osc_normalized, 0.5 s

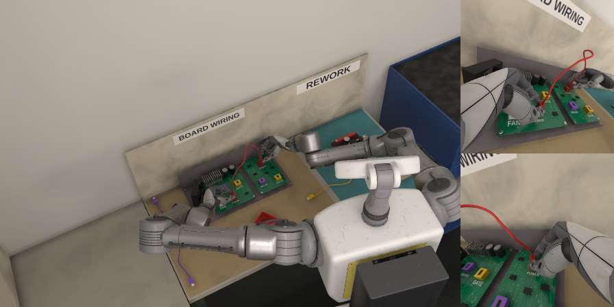R 708 148 52, -11 70 -70, 98 18 4, 2, tips 16 38 134, 17 63 135, 7 48 68, -11 47 60. L 568 317 50, 22 -80 -56, -97 -25 -2, 2, tips 16 -38 133, 18 -63 135, 7 -49 68, -11 -46 60. Base. Camera -628 442 1690, 65 -8 -76, -23 -97 -10

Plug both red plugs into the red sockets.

[-0.002, 0.005, -0.059, 0.000, 0.000, 0.000, 1.00, 0.000, 0.000, 0.000, 0.000, 0.000, 0.000, 0.000, 0.000, 0.000, 0.000, 0.000, 0.000, 0.003, -0.005, -0.057, 0.000, 0.000, 0.000, 1.00, 0.000, 0.000, 0.000, 0.000, 0.000, 0.000, 0.000, 0.000, 0.000, 0.000, 0.000, 0.000, 0.000, 0.000, 0.000]
